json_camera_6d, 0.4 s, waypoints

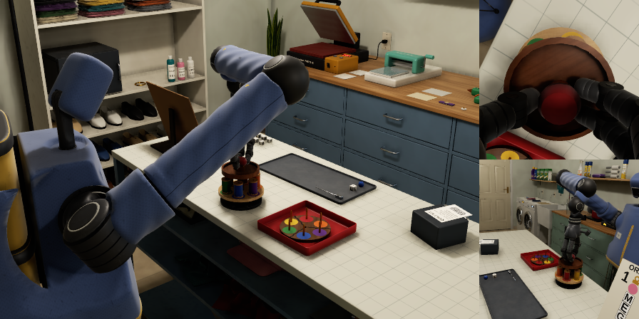R 1 3 1942, 1 93 38, 40 -35 85, 33, tips 0 -30 176, 15 24 177, -15 27 178. Camera 899, -2 -92 -38
{"arm": {"position": [0.001, 0.003, 1.942], "rotation": [-0.918, -0.139, 0.372, 0.397, -0.352, 0.848], "gripper": 0.033, "thumb": [0.000, -0.030, 0.176], "index": [0.015, 0.024, 0.177], "middle": [-0.015, 0.027, 0.178]}}

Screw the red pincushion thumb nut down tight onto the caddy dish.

{"arm": {"position": [0.003, 0.002, 1.942], "rotation": [-0.920, -0.136, 0.368, 0.392, -0.353, 0.850], "gripper": 0.042, "thumb": [0.000, -0.033, 0.176], "index": [0.015, 0.029, 0.177], "middle": [-0.015, 0.032, 0.178]}}
